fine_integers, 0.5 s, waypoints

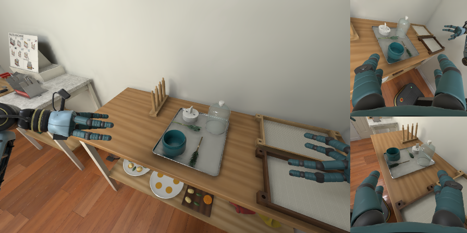R 410 -315 265, 58 65 -48, 76 -65 4, 112, tips 19 -66 131, 19 66 131, -19 66 131, -19 -66 131. L 409 274 292, 44 -78 -45, -67 -61 41, 112, tips 19 66 131, 19 -66 131, -19 -66 131, -19 66 131. Base. Camera 129 8 605, 75 11 -66, 15 -99 0
40986,-31471,26536,-21778,-10340,-13098,11170,1857,-6583,13116,1857,6567,13122,-1857,6567,13122,-1857,-6567,13122,40877,27389,29217,20957,-6233,9709,11170,1857,6612,13103,1857,-6616,13100,-1857,-6616,13100,-1857,6616,13100,0,0,0

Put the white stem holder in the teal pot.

41400,-31087,26489,-21815,-10352,-13054,11170,1857,-6583,13117,1857,6567,13123,-1857,6567,13123,-1857,-6567,13123,41304,27788,28976,20942,-6201,9681,11170,1857,6612,13103,1857,-6616,13100,-1857,-6616,13100,-1857,6616,13100,8856,6314,-1108
